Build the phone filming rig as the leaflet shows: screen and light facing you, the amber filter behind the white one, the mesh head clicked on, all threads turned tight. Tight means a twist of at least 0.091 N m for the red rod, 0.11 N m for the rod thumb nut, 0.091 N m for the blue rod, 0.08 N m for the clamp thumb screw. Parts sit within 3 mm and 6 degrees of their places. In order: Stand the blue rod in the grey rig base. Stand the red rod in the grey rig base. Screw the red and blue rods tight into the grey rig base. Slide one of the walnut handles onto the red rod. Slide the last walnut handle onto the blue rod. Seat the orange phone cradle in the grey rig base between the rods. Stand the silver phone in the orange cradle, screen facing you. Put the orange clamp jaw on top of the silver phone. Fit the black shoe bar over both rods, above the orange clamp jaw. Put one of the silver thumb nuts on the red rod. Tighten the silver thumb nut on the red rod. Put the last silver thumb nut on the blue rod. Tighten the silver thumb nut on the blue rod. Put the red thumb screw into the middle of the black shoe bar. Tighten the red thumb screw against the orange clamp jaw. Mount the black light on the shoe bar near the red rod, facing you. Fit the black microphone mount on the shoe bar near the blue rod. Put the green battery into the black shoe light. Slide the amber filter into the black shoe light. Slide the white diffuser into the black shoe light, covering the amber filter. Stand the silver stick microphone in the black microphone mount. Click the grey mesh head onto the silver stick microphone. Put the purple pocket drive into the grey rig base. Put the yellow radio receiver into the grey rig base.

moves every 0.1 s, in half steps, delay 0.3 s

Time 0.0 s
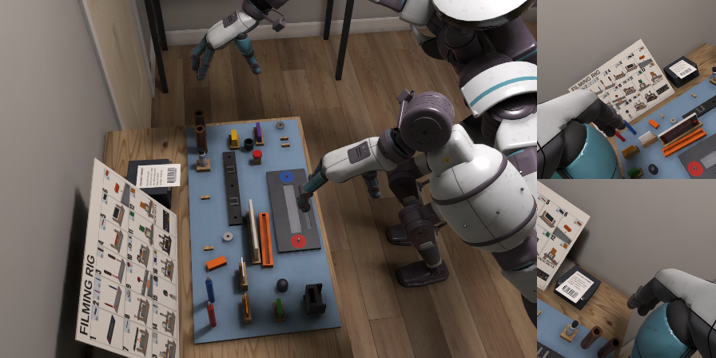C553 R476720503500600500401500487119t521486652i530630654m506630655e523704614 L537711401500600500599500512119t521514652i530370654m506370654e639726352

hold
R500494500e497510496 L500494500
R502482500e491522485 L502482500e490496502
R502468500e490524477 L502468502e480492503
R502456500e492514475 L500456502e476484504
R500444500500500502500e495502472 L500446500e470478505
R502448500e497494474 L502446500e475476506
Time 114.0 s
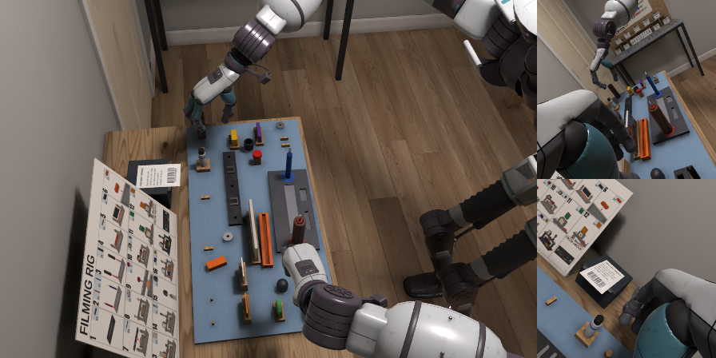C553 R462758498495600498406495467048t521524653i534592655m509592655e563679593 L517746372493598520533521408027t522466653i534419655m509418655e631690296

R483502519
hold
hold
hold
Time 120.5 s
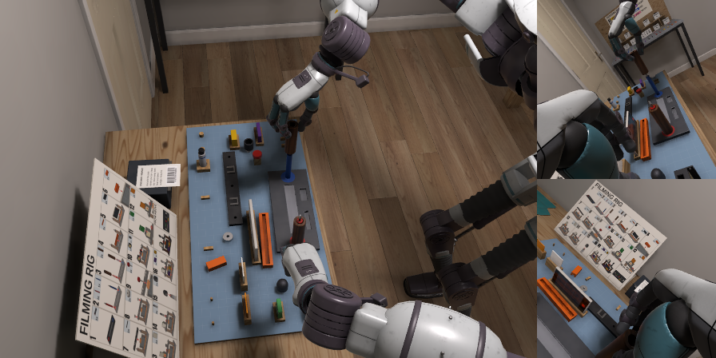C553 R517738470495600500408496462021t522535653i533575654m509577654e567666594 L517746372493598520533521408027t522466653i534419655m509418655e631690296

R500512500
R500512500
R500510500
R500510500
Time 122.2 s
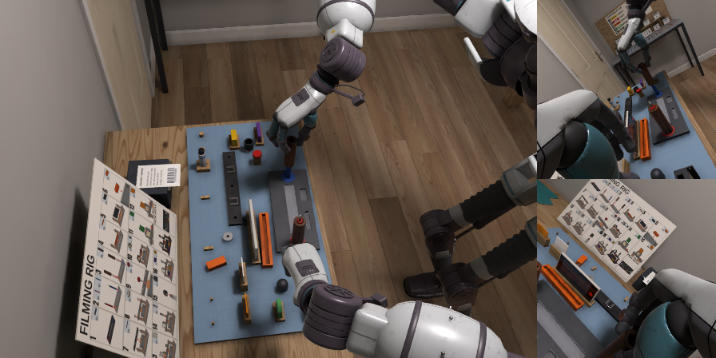C553 R517753470496600500408496462021t522535653i534575654m509577654e564673592 L517746372493598520533521408027t522466653i534419655m509418655e631690296

R500524500
R500514500
hold
hold
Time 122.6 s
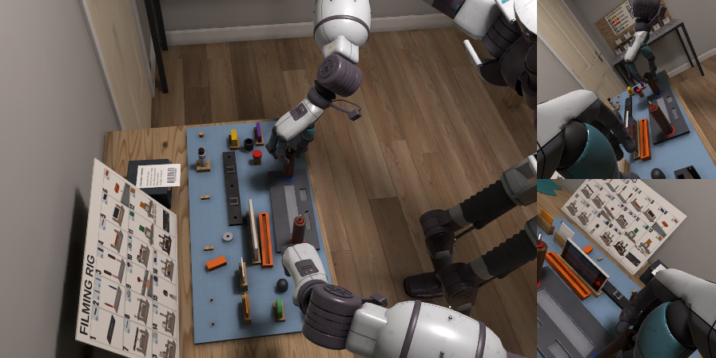C553 R517764470495600500408496461021t522535653i534575654m509577654e562679592 L517746372493598520533521408027t522466653i534419655m509418655e631690296

Rt500509498i499497499m500494497
Rt500503499i500499500m500498499
Rt500499500i500501500m500501500
hold
Rt500499500i500501500m500501500
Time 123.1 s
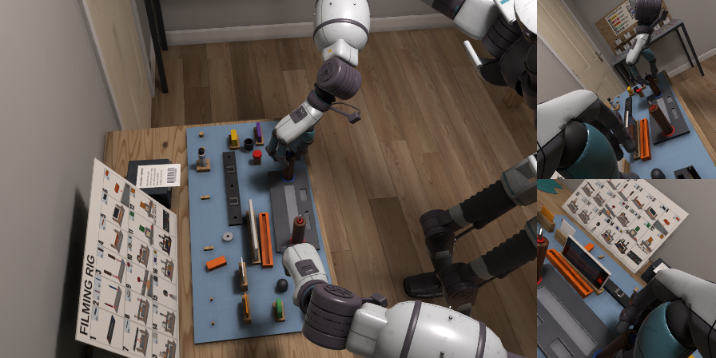C553 R517766470495600500408496461021t522536653i534576654m508577654e562681592 L517746372493598520533521408027t522466653i534419655m509418655e631690296

Ri500501500m500501500
Rt500497500i500503500m500503500
Rt500494500i500508500m500508500
Rt500492500i500511500m500509500
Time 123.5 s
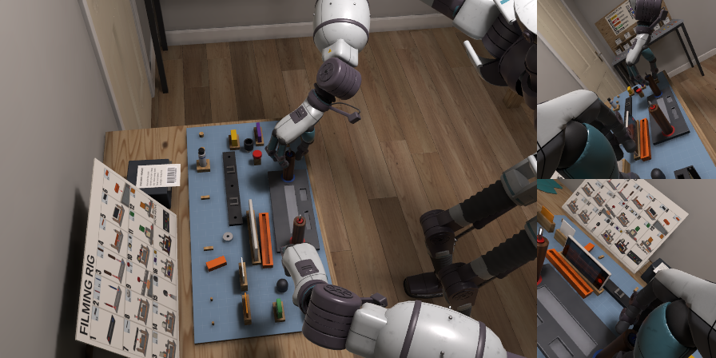C553 R517766470495600500408496461024t522534653i534577654m508579655e562681592 L517746372493598520533521408027t522466653i534419655m509418655e631690296

Rt500495500
Rt500498500
hold
hold
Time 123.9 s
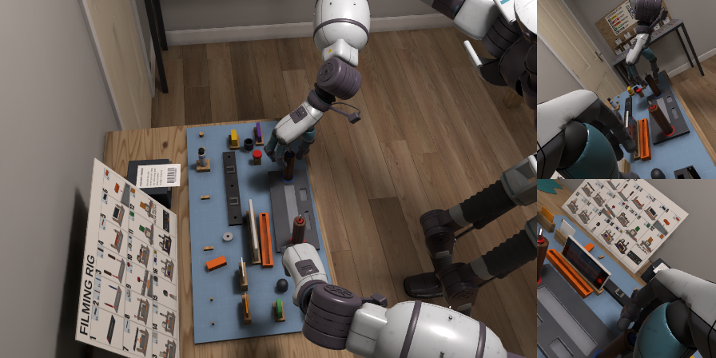C553 R517766470495600500408496461037t522528653i534584654m509586655e562681592 L517746372493598520533521408027t522466653i534419655m509418655e631690296

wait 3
R500494500e499492496
R500468500e507476503 Le502500500
R500440498e511464504
R500426498500494500500e517460507
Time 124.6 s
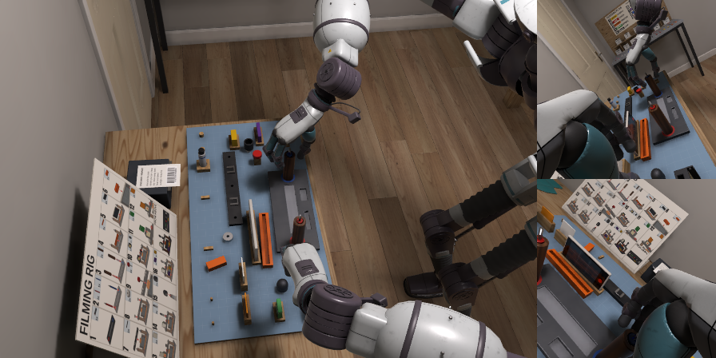C553 R517766470496600500408496461043t522526653i534589654m509589655e562681592 L517746372493598520533521408027t522466653i534419655m509418655e631690296

R492412489500484500500t500503500i500499500m501498500
R482440479500462500500t500507500i500496500m501495500
R472468468498444500500m500495500
R467484465498438500500t500505500i500496500m500495500e497494494
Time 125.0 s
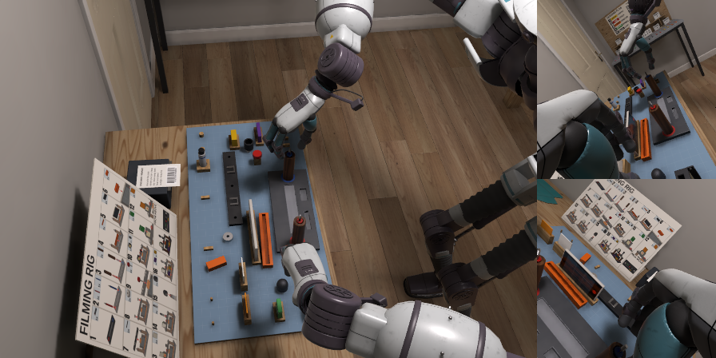C553 R516753470495600499409495458042t522526653i534589654m509589655e564674593 L517746372493598520533521408027t522466653i534419655m509418655e631690296

R467488465498438500500t500504500i500496500m500495500e489490484
R469500465496438501500t500504500i500496500m500495500e482504481
R470518467496442501500t499504500i500496500m500494500e474528478
R470546469496444499500t499504500i500496500m500494500e463562472
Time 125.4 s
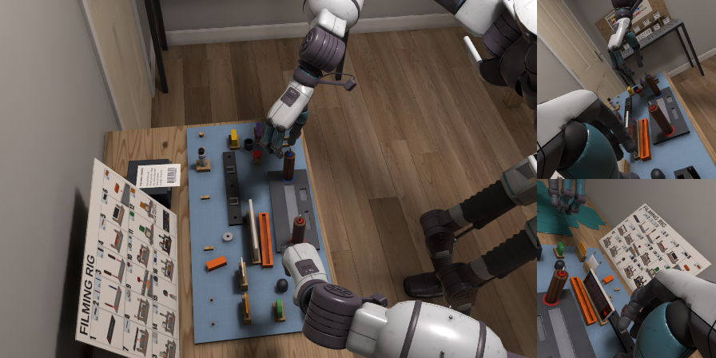C553 R511746463495600498432495427030t522533653i534584654m509583655e565670593 L517746372493598520533521408027t522466653i534419655m509418655e631690296

R470578469496444499500t500504500i500496500m500494500
R470604469496444499500t500505500i500495500m500494500
R472612468498446498500t500505500i500495500m500494500
R477602472498452500500t500505500i500495500m500494500
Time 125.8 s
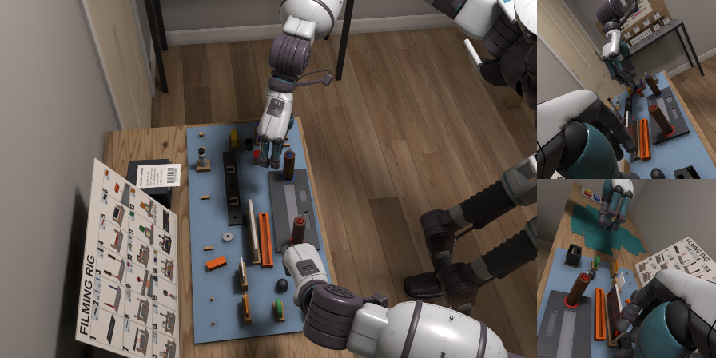C553 R505751456497600494468494405019t521538653i534579654m509576655e559675587 L517746372493598520533521408027t522466653i534419655m509418655e631690296

R482580477498462500500t500505500i500495500m500494500
R487552484498474500500t500505500i499495500m500495500
R495524493t500505500i499495500
Rt500505500i500495500
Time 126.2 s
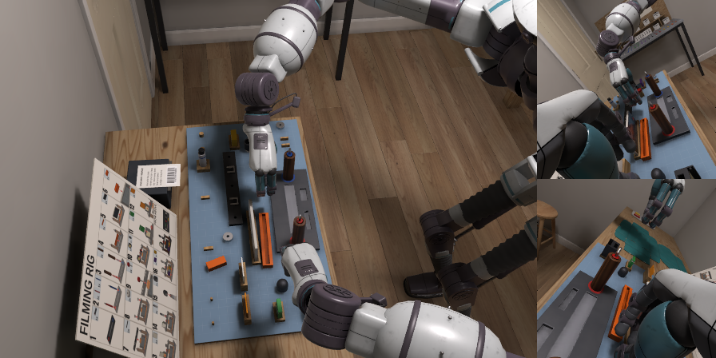C553 R500773450500600492505492400007t522544653i534573655m509568655e550697577 L517746372493598520533521408027t522466653i534419655m509418655e631690296

Rt500504500i500495500
Rt500503499i500499500m500498499
R500506498500494500500t500506498i499498499m499497498
R501520492500482502500t500508498i499497499m499496498
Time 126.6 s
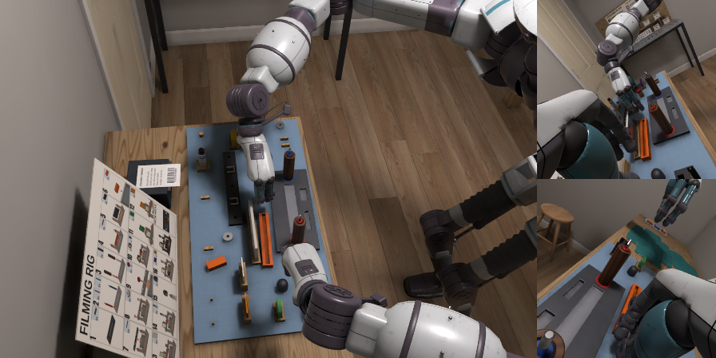C553 R499778448501600492513491401000t522549654i534567655m509565655e548704573 L517746372493598520533521408027t522466653i534419655m509418655e631690296

R500532488500478502500t501510497i499495499m499496498
R502536486t500503499i500499499m500499499
R502528486t500501500i500500499m500499500
R503514481e493498485
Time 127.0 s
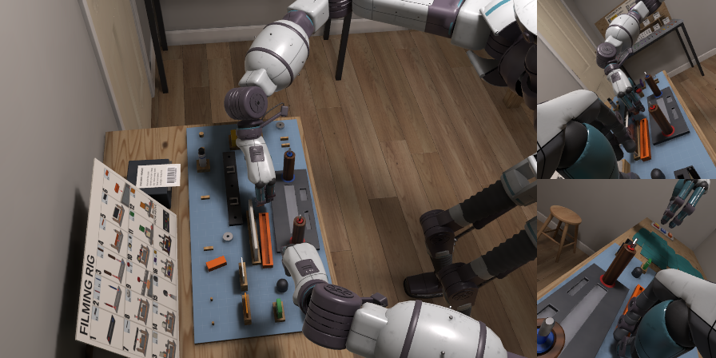C553 R499780448501600492521492403000t521552653i533565655m509564654e547706571 L517746372493598520533521408027t522466653i534419655m509418655e631690296

R504502475t500503499i500499500m500498499
R503500471t500503499
R505504473m500499499
R503502473t500502499
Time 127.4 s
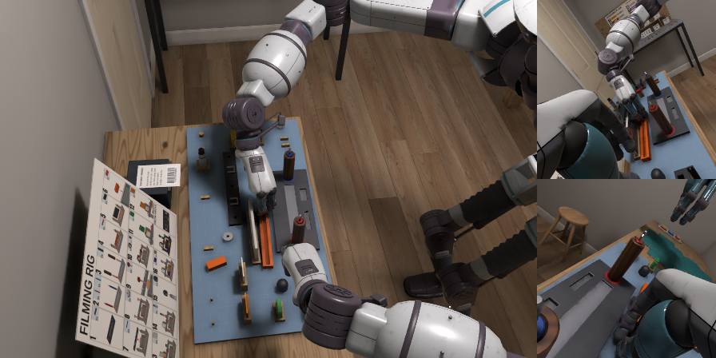C553 R499785444501600492524492403000t521551654i533566654m509564655e545710567 L517746372493598520533521408027t522466653i534419655m509418655e631690296

R505502471
R505502471
R504502477t500503499
hold
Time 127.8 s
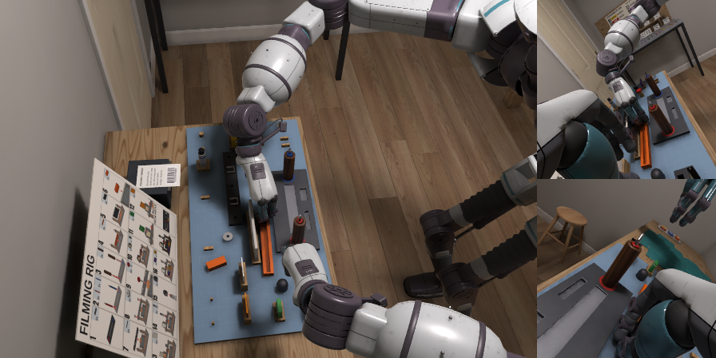C553 R500785438501600492524492403000t521551653i534566654m509563654e543710563 L517746372493598520533521408027t522466653i534419655m509418655e631690296

hold
hold
hold
hold
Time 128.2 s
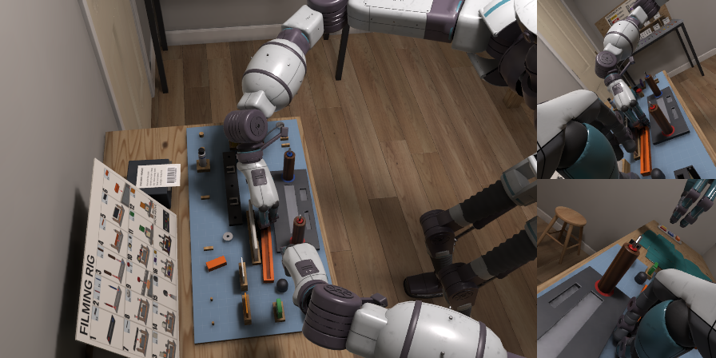C553 R500785434501600492524492403000t522551653i534565654m509563654e542710560 L517746372493598520533521408027t522466653i534419655m509418655e631690296

hold
R499500504 L492514514498482498500t500501500i500499500m500499500
R499494508 L484530527496462499500t500505500i500495500m500495500
R499474506e498480502 L480538538496450499500
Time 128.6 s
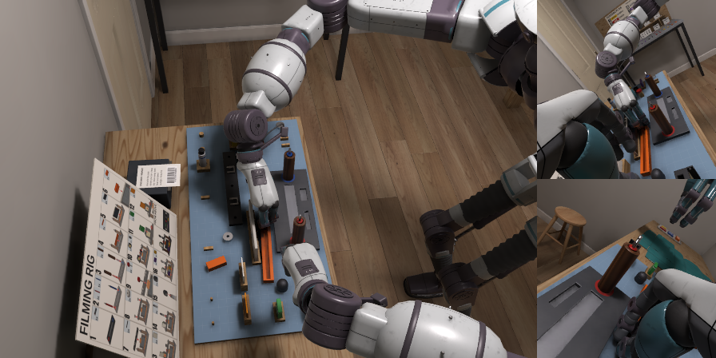C553 R500785435501600492524492403000t522551653i534565654m509563654e542710560 L517746372493598520533521408027t522466653i534419655m509418655e631690296

R498450502t500503499e499466504 L479538540496446499500i500496500e499474504
R501442504 L483536540498450500500e489458508
R502450512 L484532535498458500500
R501456516500502500500 L485528531498462500500e479472510
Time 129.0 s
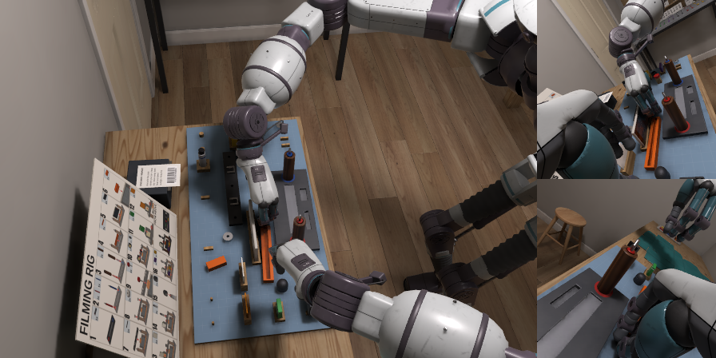C553 R500781436501600492524492403000t522551653i534565654m509564654e542709561 L514753378490598515557518420035t521470653i534414655m509414655e631689296

R498458521 L485528529498462498500e475496508
R500466535498504498500 L485530529498462498500e473516507
R502472555498508498500 L483532529498460498500e465536508
R504480570498510498500e517494538 L484532533498458498500e459544511
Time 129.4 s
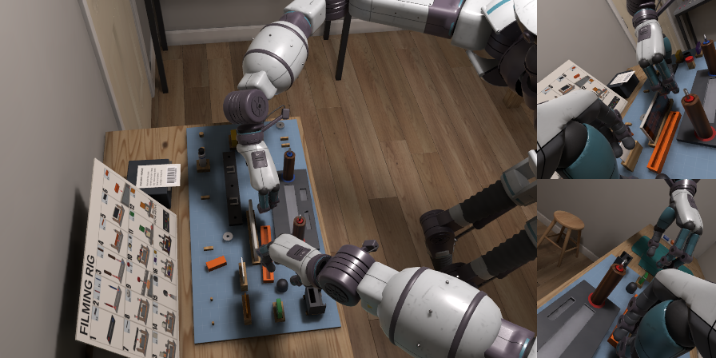C553 R500770439501600492523492403000t522552653i534565654m509564654e543701565 L510760385488599509581515444036t521470653i534413655m509413655e626682298

R504474582496512499500e544486576 L478534538496452499500
R508476600494514499500e559492593 L475544543496442499500
R506472613494516499500e568492598 L473542543498444498500
R504470615496516499500e571494591 L478532536498454498500
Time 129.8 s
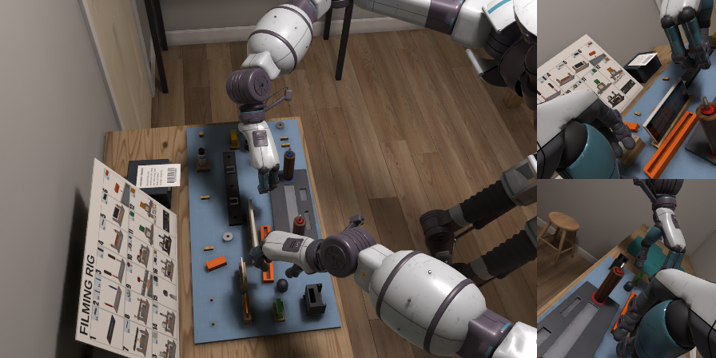C553 R501765450501600490518490402000t522552653i534565654m509564654e548700574 L507766391488599505593513467036t521470653i534413655m509413655e620687300

R506470613495516497500e576494588 L486520523498470500500
R508470612495516497500e577494580
R508468612496516499500e580496575
R508468612496516499500e581496569 L502500500
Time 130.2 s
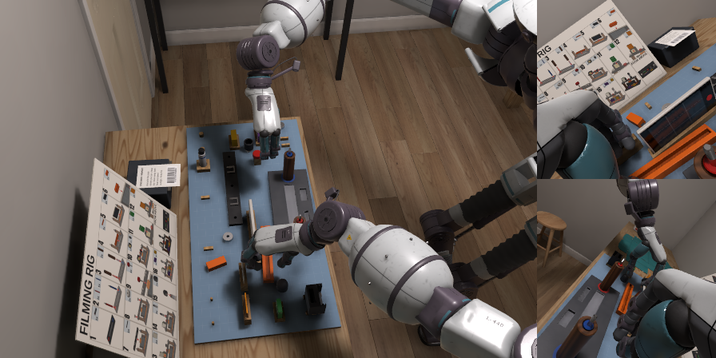C553 R502759473499599486506486401000t522552653i534565654m509564654e562698594 L502774398490599500599510502036t521470653i534413655m509413655e604693307

R507472610496516499500e585496566
R505472611496516499500e581498557
R505476597496512499500e571500546
R503478575496510501500e557496533
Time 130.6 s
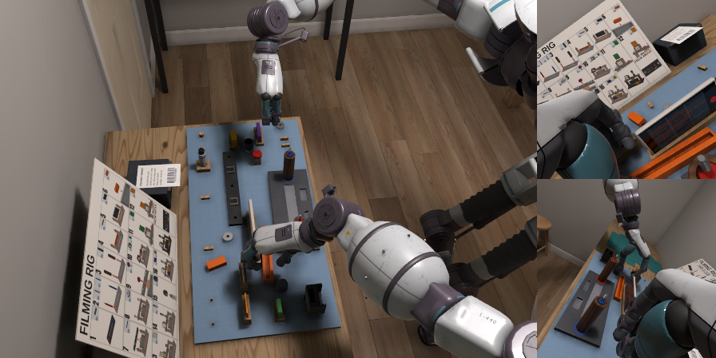C553 R504752497498598482494482402000t522552653i534565654m509564654e579697610 L502774399489599500599511505036t521470653i534413655m509413655e602693309

R504490544 Le500504500
R499494518
R498506502502500498500
hold
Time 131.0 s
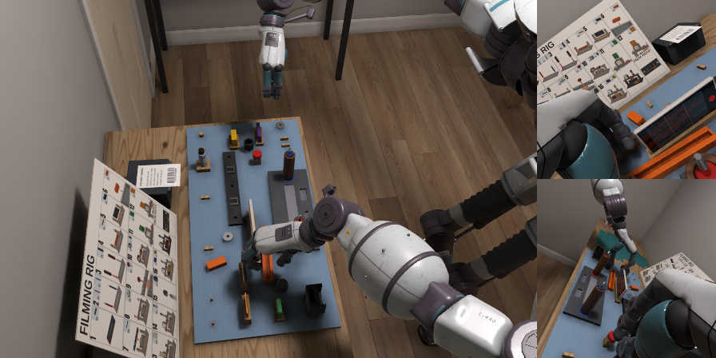C553 R505747515496598479485478404000t522552653i534565654m509564654e595697620 L502774399489599499599511504037t521470653i534413655m509413655e602693309

Lt500499500m500501500
L500514502t500498500i500501500
L500532500500498500500t500494499i500502499m500502499
R500500500 L500546500t500499500i500502500m500501500
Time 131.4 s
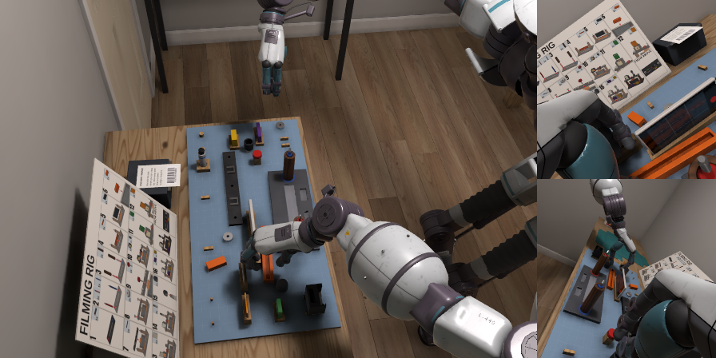C553 R505747516497598479485479403000t522552653i534565654m509564654e596697621 L502774399489599499599511505037t521470653i534413655m509413655e602694309

L498546498t500499500m500501500
L498534500t500496500i500502500m500502500e494512503
L500516498t500501500i500500501m500499500
Lt500499500i500503500m500503500
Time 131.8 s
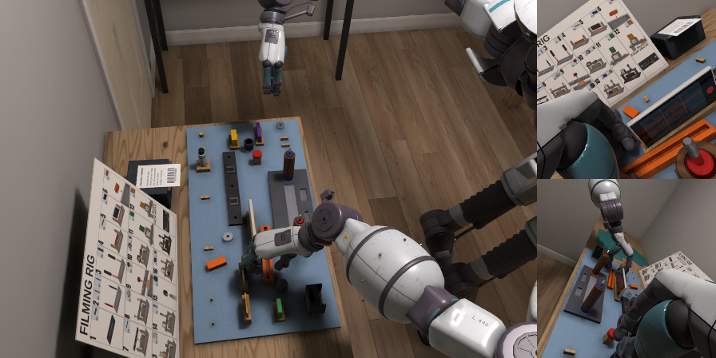C553 R505747516497598479485479403000t522552653i534565654m509564654e596697621 L502781399489599499599511505031t522467653i534415654m509415654e601697310

Lt500497500i500505500m500504500
Lt500497501i500506500m500504501
Lt500497501i500505500m500500501
Lt500502500i500506500m500498500
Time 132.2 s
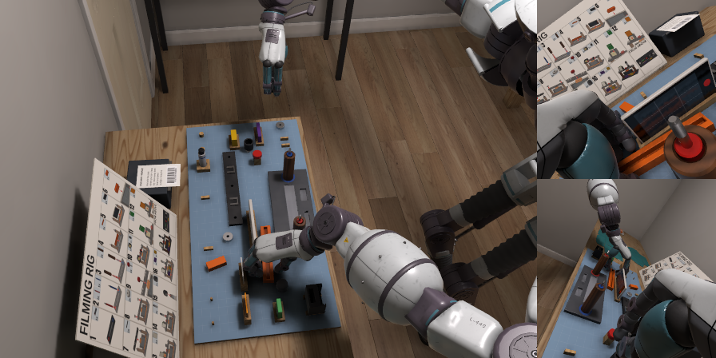C553 R505747516497598479485479403000t522552653i534565654m509564654e596697621 L502784399488599499599512505028t522466653i534417655m509419654e600699310

Lt500497499i500502499m500501499
Lt500492498i499504499m500504499
Lt501486496i499505498m500506498
Lt501484496i499507498m499506498
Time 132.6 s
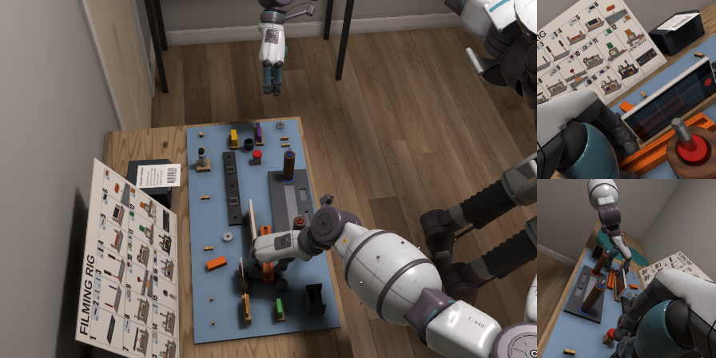C553 R505747516497598479485479403000t522552653i534565654m509564654e596697621 L502784399488599499599512505023t522465654i534422655m509421654e600699310

Lm499506498
hold
hold
L500492500m500507498
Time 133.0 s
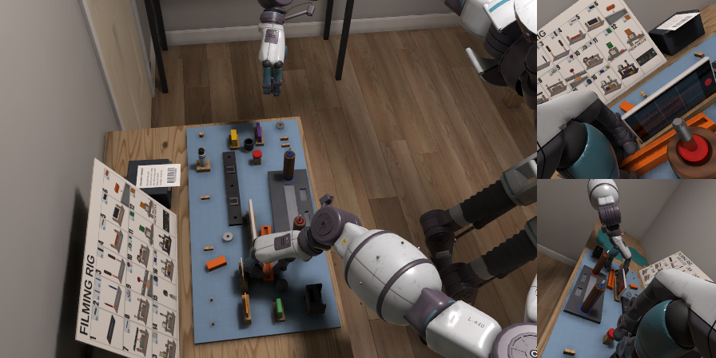C553 R505747516497598479485479403000t522552653i534565654m509564654e596697621 L502784399489599499599511505020t522463653i534422655m509422654e600699310

L500484500
L500476500
L498470500i499505499m500509497
L498446500e507468495
L501422504e509458494
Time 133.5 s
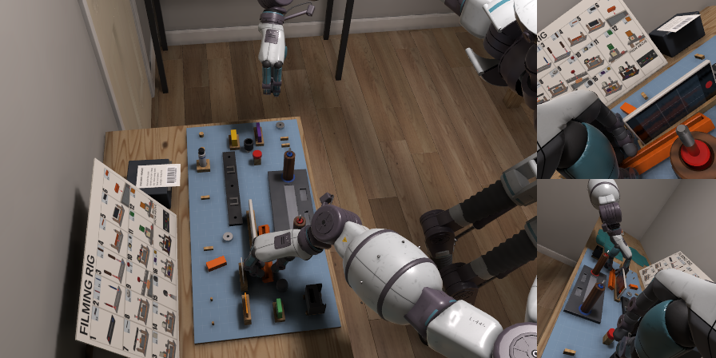C553 R505747516497598479485479403000t522552653i534565654m509564654e596697621 L502782399489599499599511505014t522458652i534426654m509423655e600698310

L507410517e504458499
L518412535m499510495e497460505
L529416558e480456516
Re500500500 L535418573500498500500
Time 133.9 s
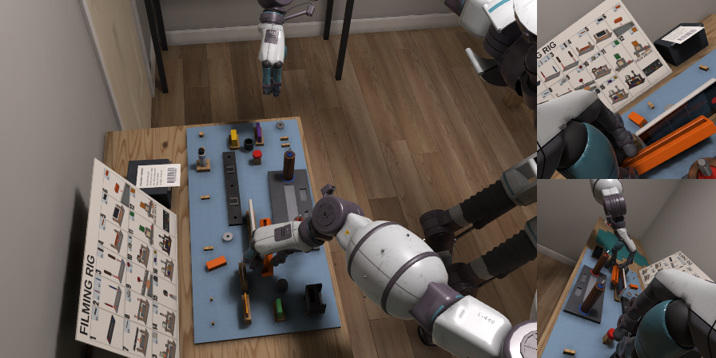C553 R505747516497598479485479403000t522552653i534565654m509564654e596697621 L502769399489599499599511505013t522458652i533426654m510423655e602691309

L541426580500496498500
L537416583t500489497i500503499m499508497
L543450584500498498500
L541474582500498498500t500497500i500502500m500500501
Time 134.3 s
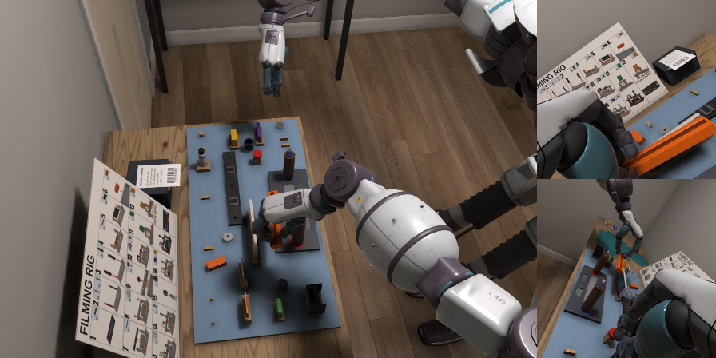C553 R505748516497598480485480403000t522552653i534565654m509564654e596698621 L508755409489599499599511506012t522458652i533428654m509423655e599684312

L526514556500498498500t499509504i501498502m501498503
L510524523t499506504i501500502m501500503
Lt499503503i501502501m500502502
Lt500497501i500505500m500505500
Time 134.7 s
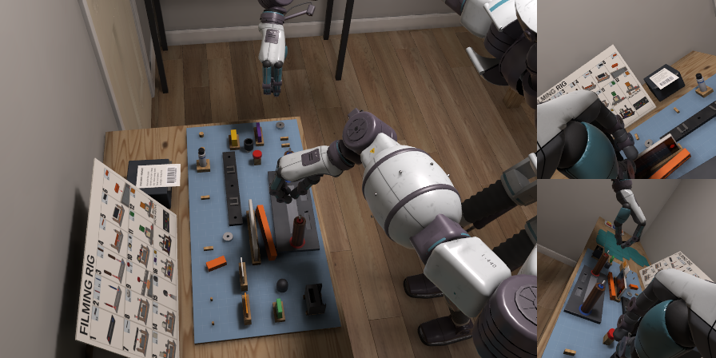C553 R505747516497598479485479403000t522552653i534565654m509564654e596697621 L516742427488599499599512508000t522448649i533431653m508431652e589677320

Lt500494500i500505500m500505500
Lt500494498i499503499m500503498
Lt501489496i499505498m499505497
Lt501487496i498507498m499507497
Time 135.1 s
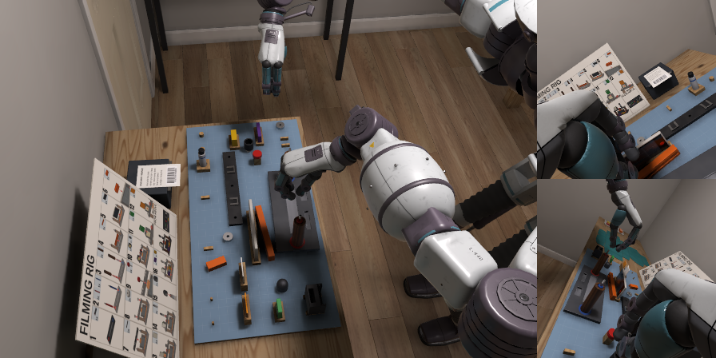C553 R505747516497598480485479403000t522552653i534565654m509564654e596697621 L518745430489599499599511508000t521453654i534433655m509432655e587678322

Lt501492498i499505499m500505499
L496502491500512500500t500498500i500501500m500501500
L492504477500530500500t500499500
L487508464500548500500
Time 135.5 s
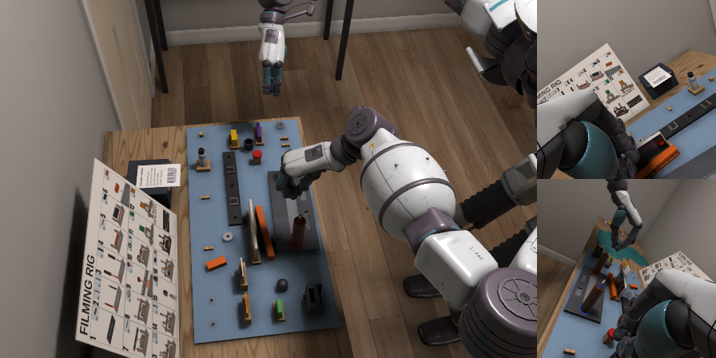C553 R505747516497598479485479403000t522552653i534565654m509564654e596697621 L518745430489599499599511508000t521447652i533436654m509436654e587678322

Re500498500 L484512454502560498500e577514442
L481520451502566498500e574512448
Re500498500 L479528453502566500500e560506461
Re500502500 L480536457502560500500e542502474
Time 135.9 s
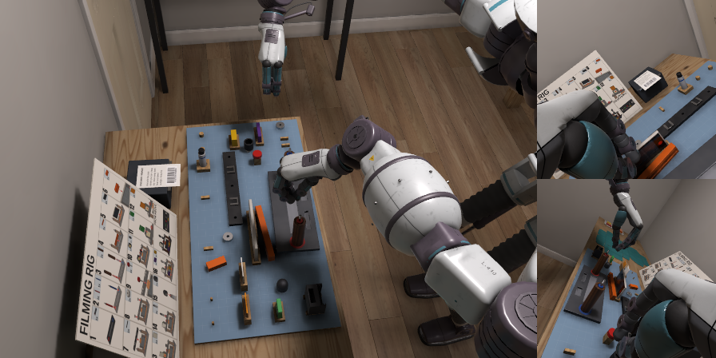C553 R505747516497598479485479403000t522552653i534565654m509564654e596697621 L516746426489599500599511489000t521449653i534436655m509436654e594680316

Re500506500 L483542462504552499500e524508486
L484542464502546500500
L484546466502544500500
L484548466502546498500e499556494
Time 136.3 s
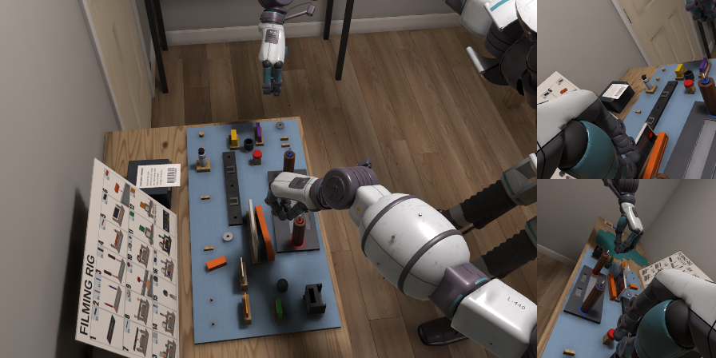C553 R505747516497598479485479403000t522552653i534565654m509564654e596697621 L512752416492600504584509446000t521449653i534436655m509436654e606681308

L484550466500546498500e492578499
L486552464500548498500e487578504
L483552462500552500500e480562512
L486552466500550500500e475552517
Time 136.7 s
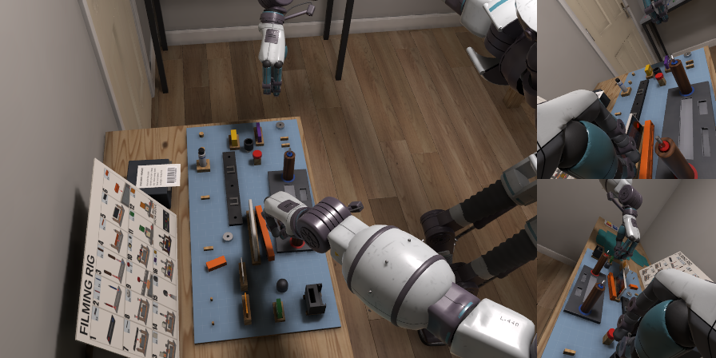C553 R505747516497598480485479403000t522552653i534565654m509564654e596697621 L509762409495600507558509419000t521449653i534436655m509436654e606693306

L485542472500542500500e473538519
L491532481500530498500e476524516
L497514492
L500502498
